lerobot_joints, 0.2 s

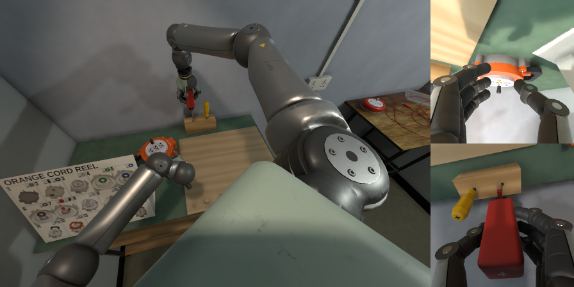R joints 100 41 -111 58 -74 1 54, 691 -464 1039, 19 -17 -97, 61 79 -2, 36, tips 0 -27 145, 23 25 145, 0 27 146, -23 18 146. L joints 47 -7 -76 86 -72 -86 54, 497 -171 918, 67 -8 -74, 10 99 -2, 33, tips 0 26 145, 23 -25 147, 0 -24 147, -23 -25 147. Torso joints 818. Base. Head -46 52. Camera 109 -58 1538, 43 -44 -79, -72 -70 0
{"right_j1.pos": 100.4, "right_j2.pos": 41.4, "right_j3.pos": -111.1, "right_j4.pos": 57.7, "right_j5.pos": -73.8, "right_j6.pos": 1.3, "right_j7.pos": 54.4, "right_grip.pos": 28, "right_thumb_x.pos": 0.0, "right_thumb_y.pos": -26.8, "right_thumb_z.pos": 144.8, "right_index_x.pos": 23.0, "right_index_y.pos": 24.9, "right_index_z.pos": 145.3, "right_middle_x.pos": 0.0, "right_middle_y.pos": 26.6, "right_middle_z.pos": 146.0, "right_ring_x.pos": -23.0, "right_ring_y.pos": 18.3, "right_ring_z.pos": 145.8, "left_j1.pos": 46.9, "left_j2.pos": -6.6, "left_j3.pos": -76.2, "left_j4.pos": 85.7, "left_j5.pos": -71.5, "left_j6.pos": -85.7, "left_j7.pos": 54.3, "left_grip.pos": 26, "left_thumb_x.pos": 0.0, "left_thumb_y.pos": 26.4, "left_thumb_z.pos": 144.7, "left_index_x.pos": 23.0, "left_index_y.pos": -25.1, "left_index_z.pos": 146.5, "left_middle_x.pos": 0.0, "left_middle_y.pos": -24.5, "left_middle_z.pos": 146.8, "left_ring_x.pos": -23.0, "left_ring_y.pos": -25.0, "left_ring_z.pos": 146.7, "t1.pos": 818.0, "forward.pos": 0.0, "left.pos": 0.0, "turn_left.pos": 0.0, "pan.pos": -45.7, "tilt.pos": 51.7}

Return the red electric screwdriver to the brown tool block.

{"right_j1.pos": 99.4, "right_j2.pos": 40.8, "right_j3.pos": -111.1, "right_j4.pos": 56.3, "right_j5.pos": -73.2, "right_j6.pos": 2.0, "right_j7.pos": 53.4, "right_grip.pos": 16, "right_thumb_x.pos": 0.0, "right_thumb_y.pos": 4.3, "right_thumb_z.pos": 132.5, "right_index_x.pos": 23.0, "right_index_y.pos": 2.9, "right_index_z.pos": 137.3, "right_middle_x.pos": 0.0, "right_middle_y.pos": 6.5, "right_middle_z.pos": 140.3, "right_ring_x.pos": -23.0, "right_ring_y.pos": 10.9, "right_ring_z.pos": 143.4, "left_j1.pos": 46.9, "left_j2.pos": -6.6, "left_j3.pos": -76.2, "left_j4.pos": 85.8, "left_j5.pos": -71.5, "left_j6.pos": -85.7, "left_j7.pos": 54.4, "left_grip.pos": 26, "left_thumb_x.pos": 0.0, "left_thumb_y.pos": 26.8, "left_thumb_z.pos": 144.8, "left_index_x.pos": 23.0, "left_index_y.pos": -24.6, "left_index_z.pos": 146.7, "left_middle_x.pos": 0.0, "left_middle_y.pos": -24.8, "left_middle_z.pos": 146.9, "left_ring_x.pos": -23.0, "left_ring_y.pos": -24.7, "left_ring_z.pos": 146.9, "t1.pos": 818.1, "forward.pos": 0.0, "left.pos": 0.0, "turn_left.pos": 0.0, "pan.pos": -45.7, "tilt.pos": 51.7}
